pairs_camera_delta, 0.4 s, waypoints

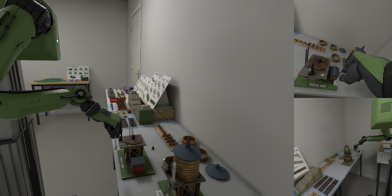R -136 160 682, 8 91 40, 100 -6 -6, 0, tips 15 41 125, 17 55 126, 6 44 69, -10 38 61. Base. Camera 524, 3 -97 -26

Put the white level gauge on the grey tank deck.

position x=+1 y=+0 z=+2 rotation rx=+0.0 ry=-0.1 rz=+0.1 thumb thumb_x=+1 thumb_y=+10 thumb_z=-3 index index_x=+1 index_y=-10 index_z=-3 middle middle_x=+0 middle_y=+0 middle_z=+0 ring ring_x=+0 ring_y=+0 ring_z=+0 | base forward=+0 left=+0 turn_left=+8.3
